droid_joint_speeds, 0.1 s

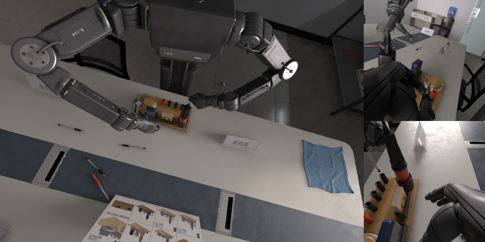R joints 91 46 -134 115 -64 33 173, 297 -119 172, -64 -2 -77, 39 86 -34, 81, tips 13 -16 101, 18 91 104, 3 95 102, -11 96 99, -24 93 82. L joints -16 61 -37 133 92 -46 -12, 147 81 191, -66 -46 -59, -57 82 1, 1, tips 14 -29 90, 15 -48 91, 6 -37 56, -8 -35 50, -18 -34 45. Torso joints 829. Base. Camera 623 -45 935, -40 10 -91, -7 99 14

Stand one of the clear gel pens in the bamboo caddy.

[0.00, 0.00, 0.00, 0.00, 0.00, 0.00, 0.00, 0.00, 0.000, 0.000, 0.000, 0.000, 0.000, 0.000, 0.000, 0.000, 0.000, 0.000, 0.000, 0.000, 0.000, 0.000, 0.000, 0.00, 0.00, 0.00, 0.00, 0.00, 0.00, 0.00, 1.00, 0.000, 0.000, 0.000, 0.000, 0.000, 0.000, 0.000, 0.000, 0.000, 0.000, 0.000, 0.000, 0.000, 0.000, 0.000, 0.000, 0.000, 0.000, 0.00]
